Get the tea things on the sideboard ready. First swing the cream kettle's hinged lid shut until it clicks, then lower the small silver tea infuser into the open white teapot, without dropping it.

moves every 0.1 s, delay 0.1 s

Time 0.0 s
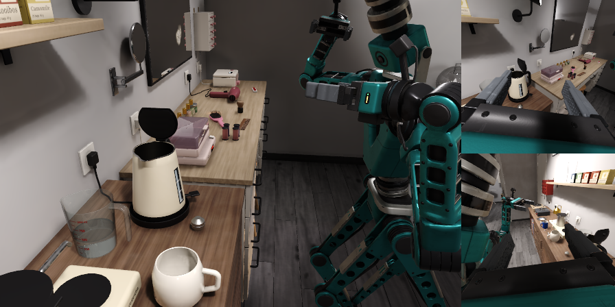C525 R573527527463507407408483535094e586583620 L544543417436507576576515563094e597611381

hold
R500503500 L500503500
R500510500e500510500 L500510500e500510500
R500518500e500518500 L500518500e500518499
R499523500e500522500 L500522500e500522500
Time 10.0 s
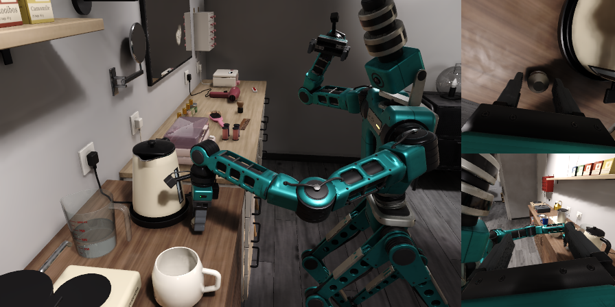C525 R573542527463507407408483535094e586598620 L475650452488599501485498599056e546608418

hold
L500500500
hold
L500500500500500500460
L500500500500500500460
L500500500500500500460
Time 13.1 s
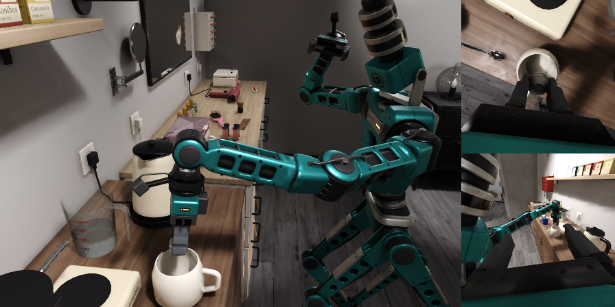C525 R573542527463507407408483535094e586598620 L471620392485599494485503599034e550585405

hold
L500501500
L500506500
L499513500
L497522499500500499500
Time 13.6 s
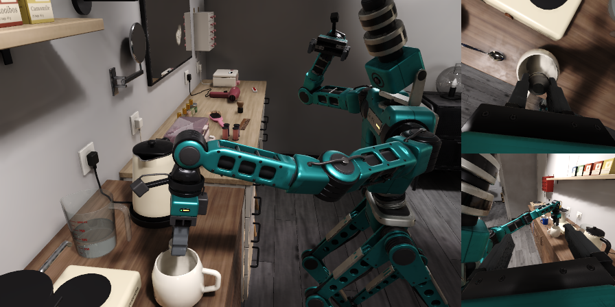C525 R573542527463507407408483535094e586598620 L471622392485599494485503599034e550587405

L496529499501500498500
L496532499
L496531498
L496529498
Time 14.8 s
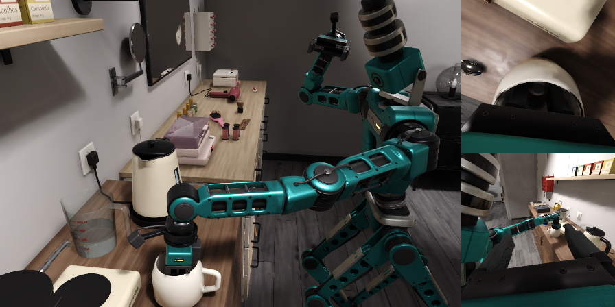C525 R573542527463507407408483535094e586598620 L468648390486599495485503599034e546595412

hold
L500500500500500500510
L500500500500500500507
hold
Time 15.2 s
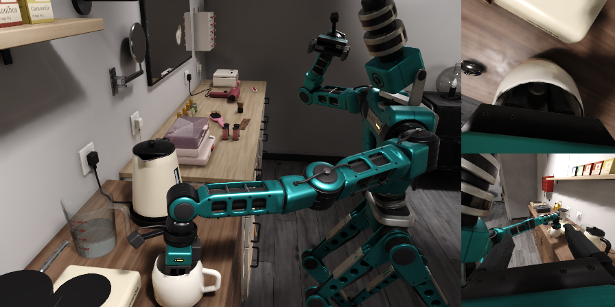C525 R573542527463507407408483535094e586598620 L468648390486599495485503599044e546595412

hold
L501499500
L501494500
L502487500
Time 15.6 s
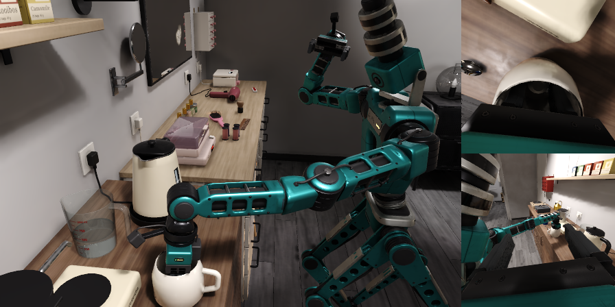C525 R573542527463507407408483535094e586598620 L468647390486599495485503599041e547595411

L503476502
L505467502
L506458502
L507453503500500501500
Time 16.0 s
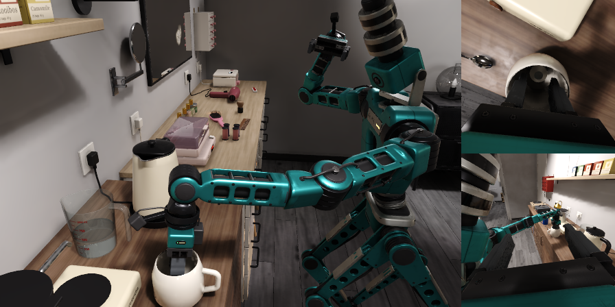C525 R573542527463507407408483535094e586598620 L470633391486599495485503599041e549590407

L509452504499500503500
L512456504498499505500
L514466505496500509500
L515475506495500513500
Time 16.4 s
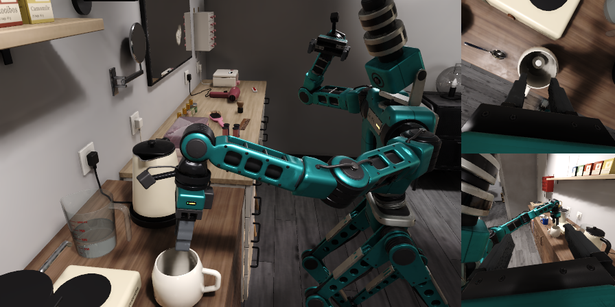C525 R573542527463507407408483535094e586598620 L475613393477597491484505599041e556587397

L515481506494500515500
L516484507494500516500
L516485507494500516500
L516485507494500516500
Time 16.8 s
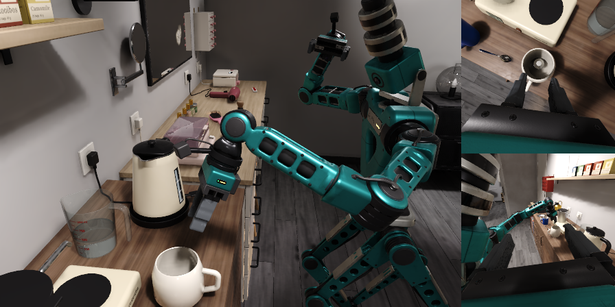C525 R573542527463507407408483535094e586598620 L482605396454587482482511598041e570590384

L515486507495500515500
L514487506495501513500
L511490504496501510500
L507494503498500506500
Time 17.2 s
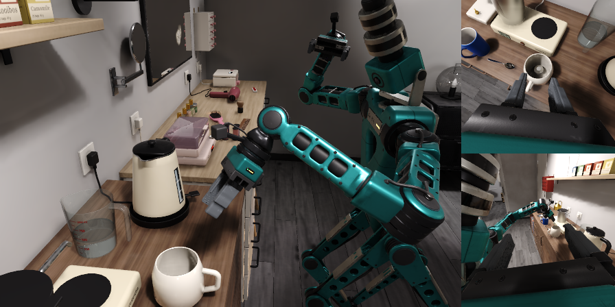C525 R573542527463507407408483535094e586598620 L489600398437574476480514597041e580590378

hold
L501499500500500501500
L500500500
hold
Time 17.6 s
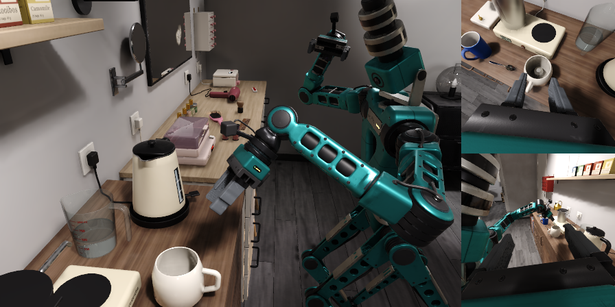C525 R573542527463507407408483535094e586598620 L489599399435572476479514597041e582590377

hold
hold
hold
hold
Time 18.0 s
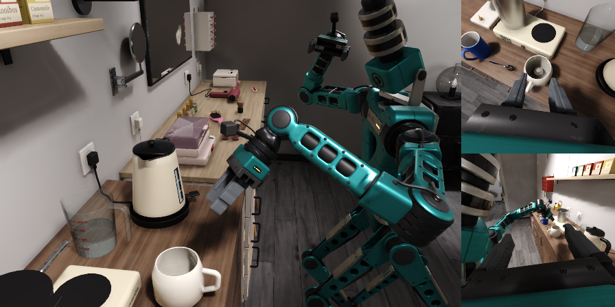C525 R573542527463507407408483535094e586598620 L489599399435572476479514597041e582590377

hold
hold
hold
hold
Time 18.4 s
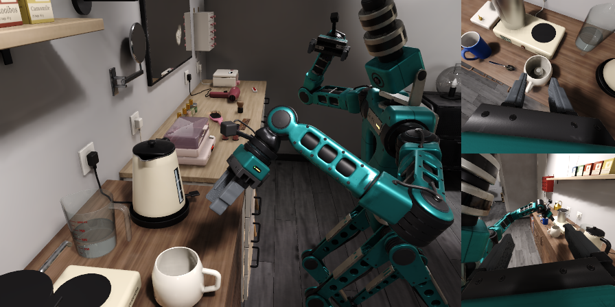C525 R573542527463507407408483535094e586598620 L489599399435572476479514597041e582590377

done
